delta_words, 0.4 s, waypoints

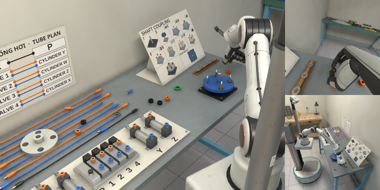R 443 834 1534, -22 93 30, 81 0 59, 4, tips 24 48 155, 26 82 157, 9 64 89, -14 61 79, -31 60 72. Base. Camera 880, -2 56 83, 100 4 0

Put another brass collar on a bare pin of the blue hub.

R left 18 up 10 near 27 ccw 15 tipleft 1 close 4t501511496i502490495m500500500r500501499l501500500 B500500500
